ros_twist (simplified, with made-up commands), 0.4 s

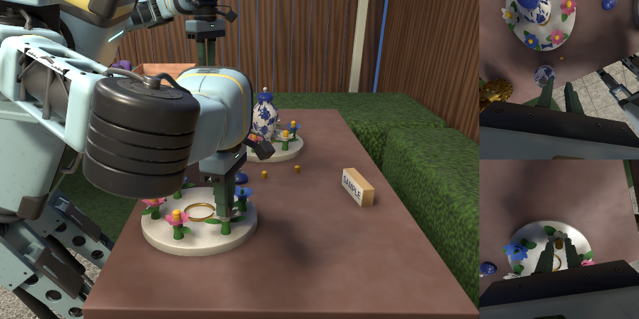R 367 -222 80, 0 0 -100, -46 -89 0, 22. L 359 299 255, 0 0 -100, -75 -66 0, 22. Base. Camera 322 -869 461, 10 91 -40, 99 -11 -1

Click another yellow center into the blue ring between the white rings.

right_twist: {linear: {x: 0.003, y: 0.004, z: 0.042}, angular: {x: 0.00, y: 0.00, z: 0.00}}
right_gripper: {position: 0.022}
left_twist: {linear: {x: 0.000, y: 0.000, z: 0.000}, angular: {x: 0.00, y: 0.00, z: 0.00}}
left_gripper: {position: 0.022}
cmd_vel: {linear: {x: 0.000, y: 0.000}, angular: {z: 0.000}}
